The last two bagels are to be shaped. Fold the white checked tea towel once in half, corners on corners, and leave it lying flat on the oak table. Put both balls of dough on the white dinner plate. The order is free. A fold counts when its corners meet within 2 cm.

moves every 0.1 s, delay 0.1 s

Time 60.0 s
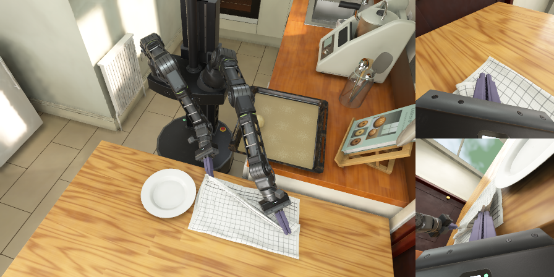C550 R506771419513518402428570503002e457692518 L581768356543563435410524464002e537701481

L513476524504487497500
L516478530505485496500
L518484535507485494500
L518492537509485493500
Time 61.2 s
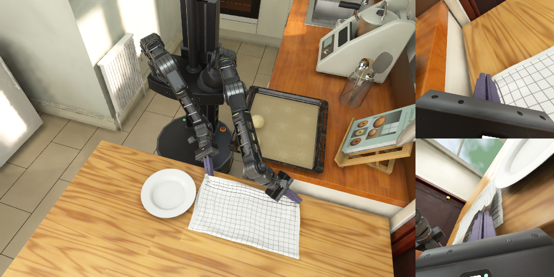C550 R506771419513518402428570503002e457691518 L600771391575565487443554438002e532703480

L501506506
L500500503
hold
hold
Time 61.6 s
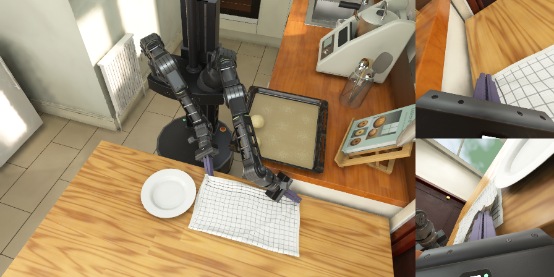C550 R506771419513518402428570503002e457691518 L600773392576564488444555438002e532704480

R500501504e507500503 L501499501500500499500
R501502506500500500514e510500504 L502500501500500498512
R501501505e506499503 L502499501
hold
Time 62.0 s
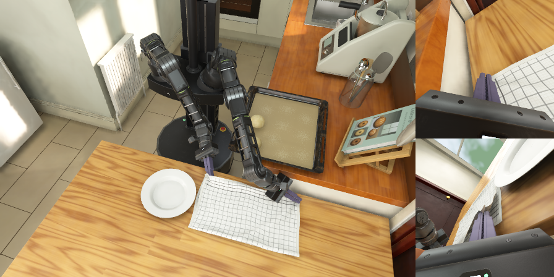C550 R507772421513518402428570503002e460691519 L600773392577563488445556438002e532706480

hold
hold
hold
hold
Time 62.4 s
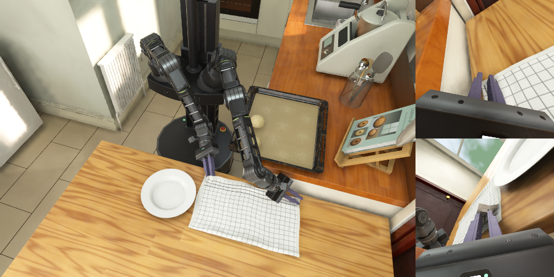C550 R506772421513518402428570503016e460691519 L601773392577563488445556438014e533706480

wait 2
R498497511 L498489501499500501500
R497495523e505487506 L496479499498500502500
R496493532e515481513 L493470498496501503500
R495492536e522479519 L490466498493502504500
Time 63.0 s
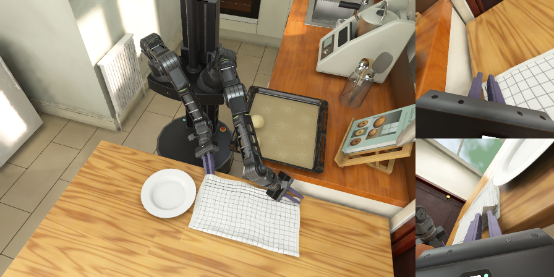C550 R506771427513518403428570503016e463685522 L600768391575564487444553437014e532697481

R495492534499500500500e521481520 L490468499493501504500
R495494527e517486517 L491474500494501504500
R497497515e510493510 L495486500
L498494501
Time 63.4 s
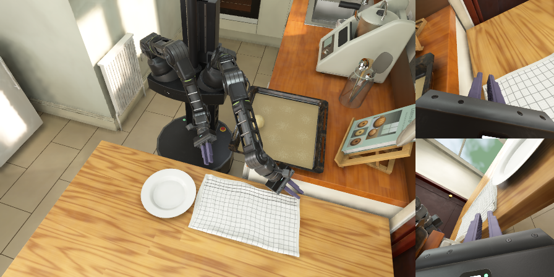C550 R504769440514517402428570502016e469679529 L596755390571567479439544434014e530684484

hold
hold
L500503501497497502500
L501508500493493504500
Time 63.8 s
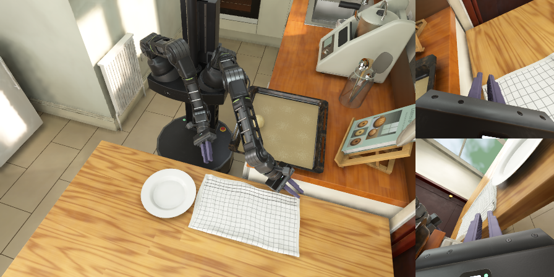C550 R504769440513517402428570503016e470679529 L596755390571567479439543433014e531685484

L501513499491490505500
L501515498489489506500
L501517498488488507500
L501516498488488507500
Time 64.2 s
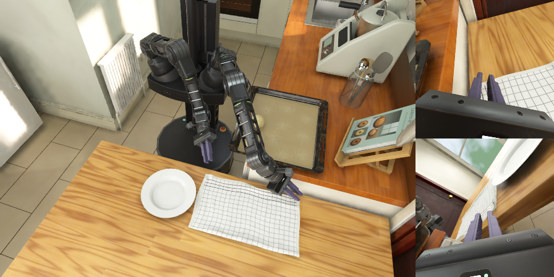C550 R504769440513517402428570503016e470679529 L597762389568570480448528419014e533691482

L501517498488488507500
L501516498488488506500
L501514499489489506500
L501512499491492505500
